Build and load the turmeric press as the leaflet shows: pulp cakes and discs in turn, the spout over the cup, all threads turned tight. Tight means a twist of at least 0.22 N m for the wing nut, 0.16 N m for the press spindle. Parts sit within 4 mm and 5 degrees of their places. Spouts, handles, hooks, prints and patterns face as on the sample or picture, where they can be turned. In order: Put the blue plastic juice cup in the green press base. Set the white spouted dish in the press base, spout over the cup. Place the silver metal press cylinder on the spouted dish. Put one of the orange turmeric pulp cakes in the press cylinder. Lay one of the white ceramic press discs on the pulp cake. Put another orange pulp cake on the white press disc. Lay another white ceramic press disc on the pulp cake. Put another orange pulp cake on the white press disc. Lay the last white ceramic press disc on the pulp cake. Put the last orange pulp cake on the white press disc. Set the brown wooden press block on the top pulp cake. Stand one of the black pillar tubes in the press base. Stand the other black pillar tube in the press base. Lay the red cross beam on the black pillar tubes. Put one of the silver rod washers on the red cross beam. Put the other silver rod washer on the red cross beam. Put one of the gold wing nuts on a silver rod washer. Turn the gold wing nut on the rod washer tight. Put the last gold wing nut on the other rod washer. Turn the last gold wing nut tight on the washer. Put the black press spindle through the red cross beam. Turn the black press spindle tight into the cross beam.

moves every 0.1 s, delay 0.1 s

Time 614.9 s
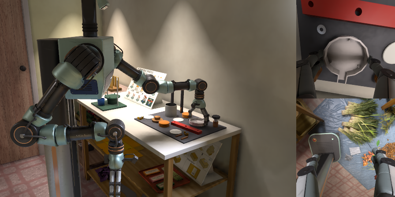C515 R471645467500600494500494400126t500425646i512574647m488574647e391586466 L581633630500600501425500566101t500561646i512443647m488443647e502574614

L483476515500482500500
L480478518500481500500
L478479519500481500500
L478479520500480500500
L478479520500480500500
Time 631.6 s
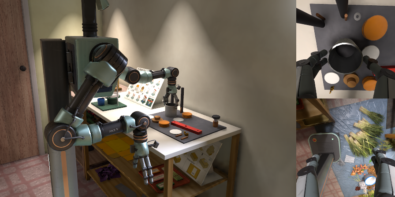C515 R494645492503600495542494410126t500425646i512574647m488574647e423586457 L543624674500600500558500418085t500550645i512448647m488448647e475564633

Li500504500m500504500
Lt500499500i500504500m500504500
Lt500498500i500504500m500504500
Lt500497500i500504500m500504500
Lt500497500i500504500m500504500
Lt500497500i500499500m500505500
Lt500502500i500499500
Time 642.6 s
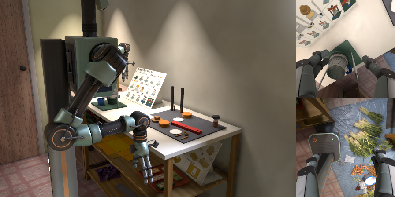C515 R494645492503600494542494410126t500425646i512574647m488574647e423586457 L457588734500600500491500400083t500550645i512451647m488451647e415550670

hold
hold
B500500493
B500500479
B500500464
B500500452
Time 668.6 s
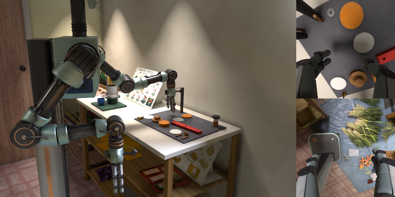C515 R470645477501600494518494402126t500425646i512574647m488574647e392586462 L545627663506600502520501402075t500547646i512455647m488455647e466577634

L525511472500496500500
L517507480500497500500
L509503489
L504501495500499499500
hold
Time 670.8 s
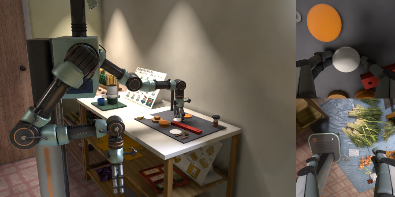C515 R470645477501600494518494402126t500425646i512574647m488574647e392586462 L556641652506600503526501403066t500544640i512461640m488461640e478572623

L498508502t500496499i500504493m500500501
L498509502t500499504i500505494
L498510502i500505496m500499503
Li500505498
hold
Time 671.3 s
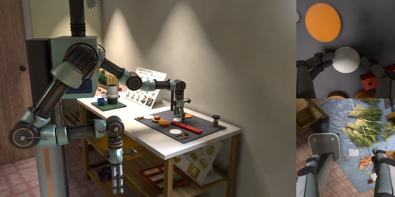C515 R469645477502600494518494402126t500425646i512574647m488574647e392586462 L556641651507600502526500403061t500543638i512470631m488461639e479571623

Li500505500
Li500505500
Li500505500
Li500505500
Li500505500
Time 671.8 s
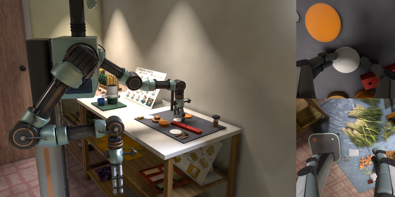C515 R469645477502600494518494402126t500425646i512574647m488574647e392586462 L556641651507600502526500403058t500544639i512476631m488461639e479571623

Li500505500
Li500505500
Li500505500
Li500505500
Li500505500
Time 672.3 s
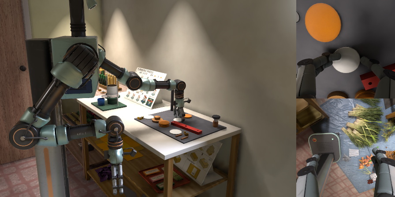C515 R469645477502600494518494402126t500425646i512574647m488574647e392586462 L556641651507600502526500403055t500544639i512484631m488461639e479571623

Li500505500
Li500505500
Li500505500
Li500505500
Li500505500
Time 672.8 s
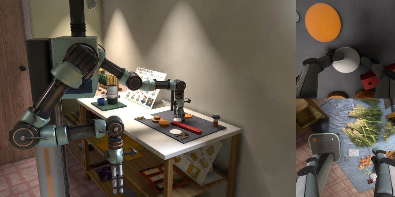C515 R469645477502600494518494402126t500425646i512574647m488574647e392586462 L556641651507600502526500403052t500545639i512491631m488461639e479571623

Li500505500
Lt500487497i500502498m500505499
Lt500486493
Lt500486492i500500499m500505498
Lm500505499
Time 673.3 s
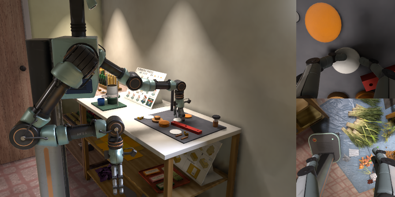C515 R470645477501600494518494402126t500425646i512574647m488574647e392586462 L556642652506600503526502403045t500539634i512494629m488462636e479571623

hold
hold
hold
L497506502
L497505502t500492499
L497504502
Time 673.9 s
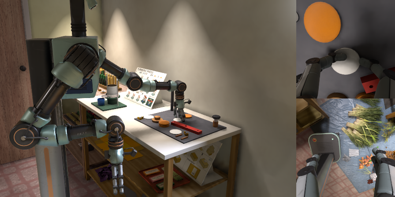C515 R470645477501600494518494402126t500425646i512574647m488574647e392586462 L556642651505600505526503404045t500539633i512494629m488460635e479571622

L497503502
hold
L497502502m500507501
L497501502
Lt500493498
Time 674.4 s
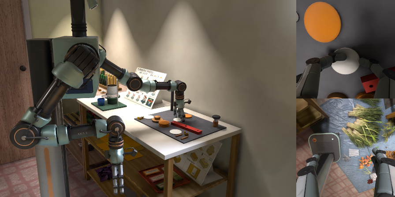C515 R470645477501600494518494402126t500425646i512574647m488574647e392586462 L556642652505600504526503403044t500538633i512494629m488460636e479572622

L498501502m500508500
L498500501
L498499501
hold
L498498501
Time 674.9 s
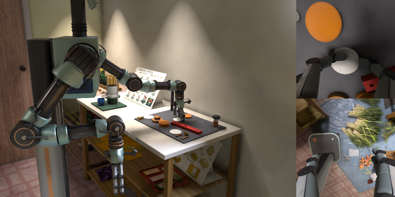C515 R470645477501600494518494402126t500425646i512574647m488574647e392586462 L556642652505600504526503403044t500538633i512494629m488459637e478572623

hold
L499498500
L499498500
L500497500
L500495500i500501500m500509499
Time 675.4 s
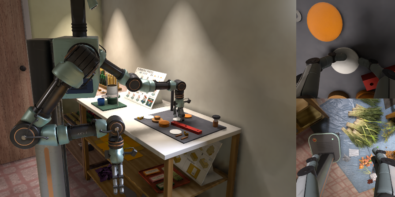C515 R470645477501600494518494402126t500425646i512574647m488574647e392586462 L556641652505600504526503403043t500537633i512494629m488459637e478572623

L499491499t500494499m500510498
L499487499
L499486499t500493499i500502499m500512498
L499487499
L499491499t500492498m500514497
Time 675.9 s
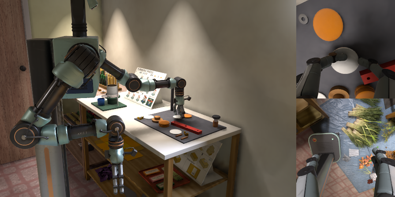C515 R470645477501600494518494402126t500425646i512574647m488574647e392586462 L556636652506600504526502403042t500536633i512496629m488459638e477573623

hold
Lt500491498i500502499m500515497
hold
L499498500
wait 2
L497498502
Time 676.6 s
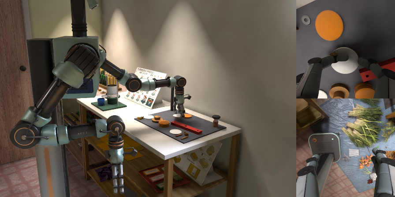C515 R470645477501600494518494402126t500425646i512574647m488574647e392586462 L556635652505600504526502403041t500536633i512498628m488459638e477573623

L494497505500501500500
L489494510500503500500
L485492515500504500500
L484491517500504500500
L484492516501503500500
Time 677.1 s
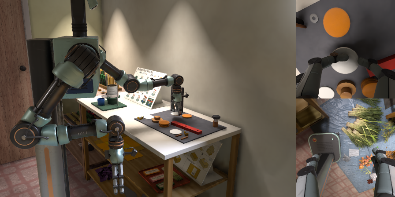C515 R470645477501600494518494402126t500425646i512574647m488574647e392586462 L551633657506600504522502402041t500536633i512498628m488459638e474575626

L488493512501502500500
L492495508500502500500
hold
L498499500
hold
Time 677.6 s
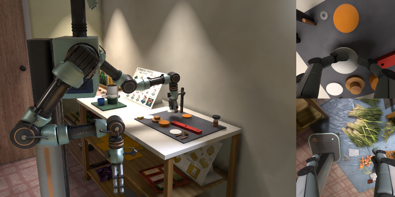C515 R470645477501600494518494402126t500425646i512574647m488574647e392586462 L547630662506600504518503402041t500536633i512498628m488459638e470577631

hold
B500500505
B500500518
B500500536
B500500551
B499500559
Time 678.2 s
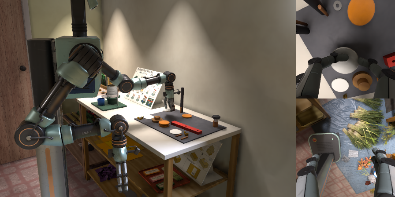C515 R474645481502600494525494403126t500425646i512574647m488574647e396586461 L537630671505600504526503403041t500536633i512498628m488459638e464577633

B499500559
B500500552
B500500538
B500500520
hold
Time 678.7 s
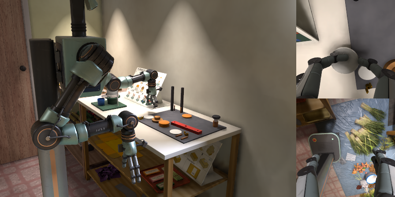C515 R482645494503600494542494410126t500425646i512574647m488574647e410586459 L510631692505600505543502410041t500536633i512498628m488459638e444577641

hold
hold
hold
hold
L496495502500501500500
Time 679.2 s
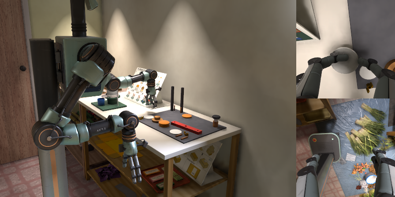C515 R482645494503600495542494410126t500425646i512574647m488574647e411586459 L510630692505600505543503410041t500536633i512498628m488459638e443577642

L491490504
L483483510501503500500
L477477514501504500500
L470470519500505500500
L465465522500506500500
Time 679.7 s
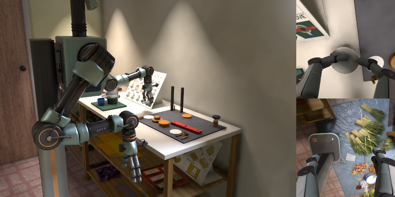C515 R482645494503600495542494410126t500425646i512574647m488574647e411586459 L500621698505600506537504407041t500536633i512498628m488459638e435577648

L465463523501506500500
L464464522501506500500
L464464522500507500500
L464463523500507500500
L464462523501506500500
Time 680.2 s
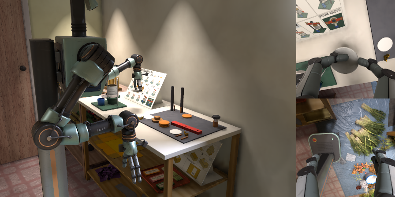C515 R482645494503600494542494410126t500425646i512574647m488574647e411586459 L481602711506600506526504403041t500536633i512498628m488459638e419569660

L464463523501506500500
L463463522501506500500
L464464522501506500500
L463465523501507500500
L462469524500507500500
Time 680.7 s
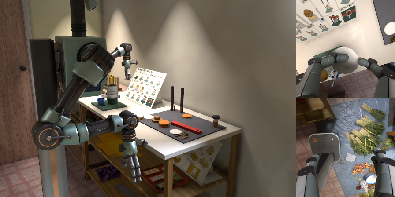C515 R482645494503600494542494410126t500425646i512574647m488574647e411586459 L464585723507599507516506401041t500536633i512498628m488459638e407558668

L458475526501506500500
L456484527501506500500
L457496527501506500500
L459508525501507500500
L469526519501507500500
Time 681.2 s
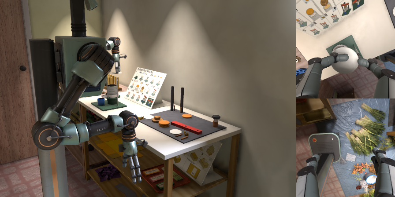C515 R482645494503600495542494410126t500425646i512574647m488574647e411586459 L440578739508599507502507400041t500536633i512498628m488459638e392543672

L478540513502506500500
L486543508502505500500
L490537505501505501500
L495526502
L498514500501502500500
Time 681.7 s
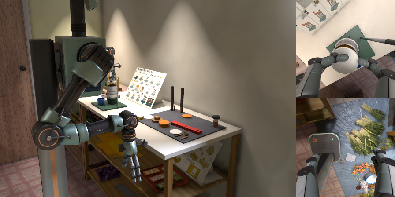C515 R482645494503600494542494410126t500425646i512574647m488574647e411586459 L432598744508599508492508401041t500536633i512498628m488459638e388546671

L499506499
L499501499
hold
hold
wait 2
L500498498
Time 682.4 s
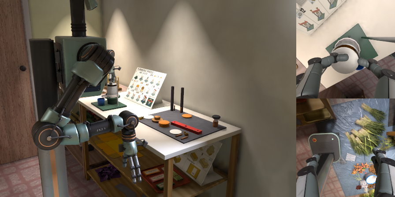C515 R482645494503600494542494410126t500425646i512574647m488574647e411586459 L432600745509599508492509401041t500536633i512498628m488459638e388547670

L500497497
hold
hold
hold
L501502499
L501506498501500500500
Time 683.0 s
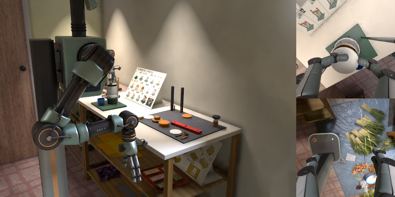C515 R482645494503600494542494410126t500425646i512574647m488574647e411586459 L432600744509599508492509401041t500536633i512498628m488459638e388547670

L501507498
L500505499
L500503499
hold
hold
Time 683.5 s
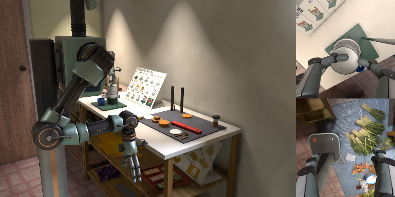C515 R482645494503600495542494410126t500425646i512574647m488574647e411586459 L433603744509599509491510401040t500536633i512498628m488459638e388548670

L499497499t500496499m500508498
L499494499t500501500m500501500
L500492499t500501501i500498500m500498502
L500490499t500503504i500497500m500496504
L500485498t500507509i500482502m500491508
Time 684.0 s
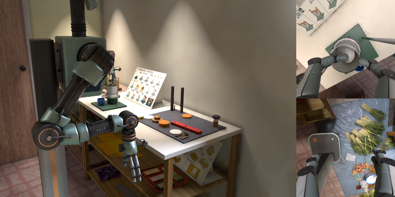C515 R482645494503600494542494410126t500425646i512574647m488574647e411586459 L433601744509599509491510401043t500537635i512497628m488457639e388547670

L499481498t500515511i500471510m500487507
L499482499t500512508i500461518m500492504
L500485499t500506504m500497502
L500491499t500498501m500503501
Lt500498500i500493502m500505500
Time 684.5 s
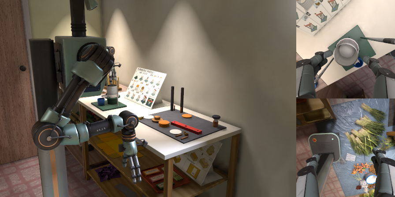C515 R482645494503600494542494410126t500425646i512574647m488574647e411586459 L433594744509599509492510401082t500550646i512456646m488447646e387544671

Lt500496499m500506500
Lt500499499
hold
Lt500505501i500495501m500497501
Lt500514503i500487502m500488502
Lt500522502i500479501m500484502
Lt500519500i500479499m500484500
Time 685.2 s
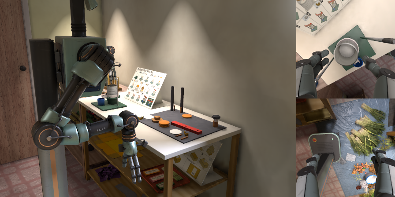C515 R482645494503600494542494410126t500425646i512574647m488574647e411586459 L433594744509599509491510401095t500557647i512445648m488444648e387544671

Lt500514498i500485498m500485498
hold
hold
hold
L501493497t500496500i500504500m500504500
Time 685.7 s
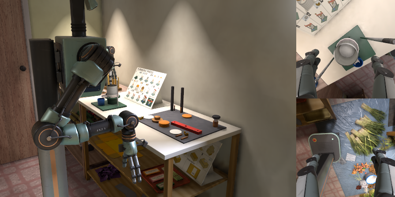C515 R482645494503600494542494410126t500425646i512574647m488574647e411586459 L433594744509599509491510401126t500575646i512426647m488427647e387544671

L503487496500501501500t500488500i500512500m500512500
L505478494499502501500i500512500m500512500
L508471492498503501500t500491499i500511500m500511500
L509466492499503502500t500493499i500511499m500511499
L509466492499503502500t500494500i500511500m500511500
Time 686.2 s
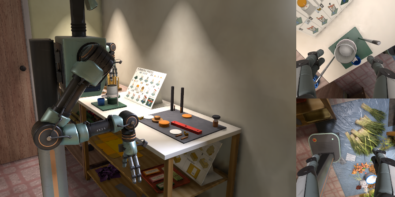C515 R482645494503600494542494410126t500425646i512574647m488574647e411586459 L435584742507599507488508401104t500562646i512441647m488441647e391543672

L506475494499502501500t500494500i500504500m500505500
L504484495499502501500t500493500i500505500m500504500
L501492497t500496500i500501500m500501500
Lt500498501i500507500m500507500
Lt500500499i500502500m500502500
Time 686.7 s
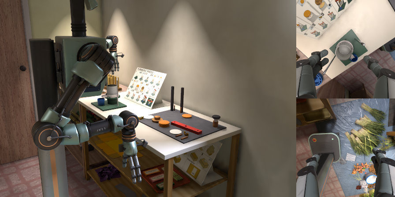C515 R482645494503600494542494410126t500425646i512574647m488574647e411586459 L438574740506600506485506401087t500553646i512449647m488449646e396543673

Lt500499500
Lt500489500i500507500m500506500
Lt500497500i500499500m500499500
B500500497
B501500489
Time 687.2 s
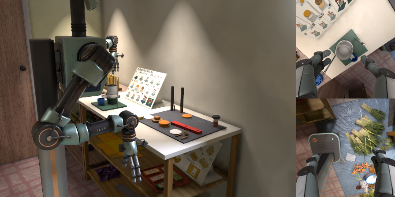C515 R482645494503600494542494409126t500425646i512574647m488574647e411586459 L438575740506600505484506401079t500548646i512453647m488453647e396543673

B501500477
B502501464
B502501452
B503501441
B503501434
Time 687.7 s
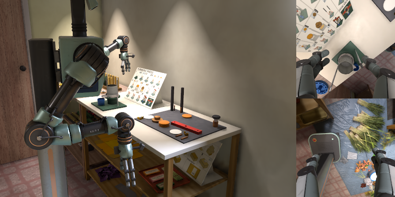C515 R476645485502600494528494404126t500425646i512574647m488574647e400586460 L469575735506600505470506405081t500550646i512451647m488452647e417543675

B503502430
B503502424
B504501422
B504501423
B503501424
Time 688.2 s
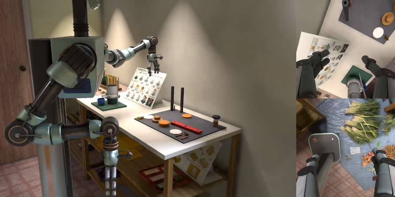C515 R463645472501600494504494400126t500425646i512574647m488574647e386586466 L518575716507600503448506415081t500550646i512451647m488452647e449543671

B503501429
B503501438
B503501446
B502501457
B501501467
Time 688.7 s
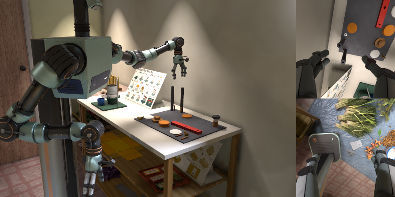C515 R449645463499600494480494402126t500425646i512574647m488574647e371586476 L559575687508600501429506430081t500550646i512451647m488452647e483543659

B500501479
hold
hold
hold
hold
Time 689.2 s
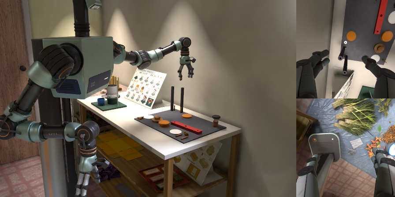C515 R445645462499600494475494403126t500425646i512574647m488574647e368586480 L567575680508600501426506433081t500550646i512451647m488452647e492543655

hold
L499504498
L499511496500501500500
L500521494500502501500
L502531492500502501500
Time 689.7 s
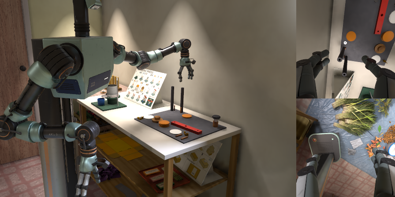C515 R445645461499600494475494403126t500425646i512574647m488574647e368586480 L567578679507600501425506434081t500550646i512451647m488452647e491543655

L503543489500502502500
L503550487500503502500
L503553487500503502500
L502552488500503502500
L502551487500503502500
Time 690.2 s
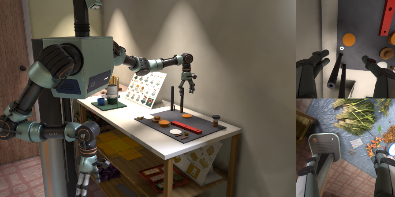C515 R445645462499600494475494403126t500425646i512574647m488574647e368586480 L569606673503600500421502438081t500550646i512451647m488452647e492556650

L503549487500503502500
L503546488500503501500
L502536491500503501500
L500525493
L500514495
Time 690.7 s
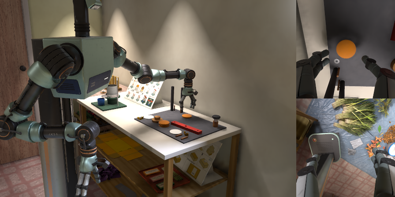C515 R445645461499600494476494403126t500425646i512574647m488574647e368586480 L571629668500600499418500442081t500550646i512451647m488452647e496564641

L500505498
L499501499
hold
hold
hold
L499502499
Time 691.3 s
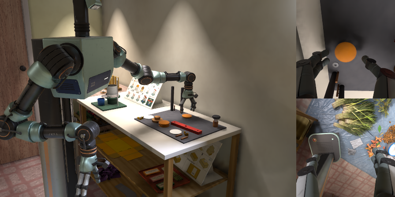C515 R445645462499600494475494403126t500425646i512574647m488574647e368586480 L571631667500600500418500442081t500550646i512451647m488452647e496565640

L499507499
L499513499501501500500
L499516500
L498515499
L499509500500500500500
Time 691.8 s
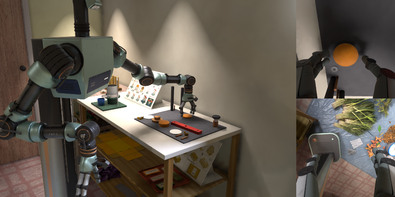C515 R445645461499600494475494403126t500425646i512574647m488574647e368586480 L571637668500600500418500443081t500550646i512451647m488452647e498566638

L499504499
hold
hold
hold
Lt500496500i500505500m500505500
hold
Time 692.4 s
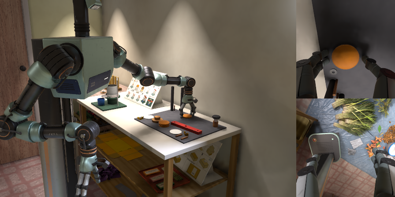C515 R445645461499600494475494403126t500425646i512574647m488574647e368586480 L571639667500600500418500443080t500549646i512452647m488452647e499566636

Lt500496500i500505500m500505500
Li500505500m500505500
Lt500498500i500505500m500505500
Lt500498500i500505500m500505500
Lt500496500i500505500m500505500
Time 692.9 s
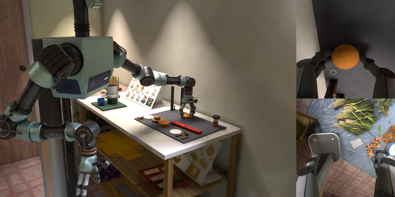C515 R445645461499600494475494403126t500425646i512574647m488574647e368586480 L571639667500600500418500443068t500545646i512460647m488460647e499566637

Lt500495500i500505500m500505500
Lt500500499i500505500m500501500
Lt500498500i500501500m500502500
Lt500494500i500503500m500504500
Lt500492500
L499495500i500505499m500505499
L499490500m500506499
L498480500i500506499
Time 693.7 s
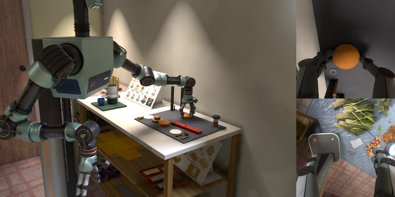C515 R445645461499600494475494403126t500425646i512574647m488574647e368586480 L571638668500600500418500443063t500542646i512463647m488462647e498566637

L498468502500499500500t500493499
L497457506500497500500
L496449509500497500500
L495444511500497500500
L494443511500497500500
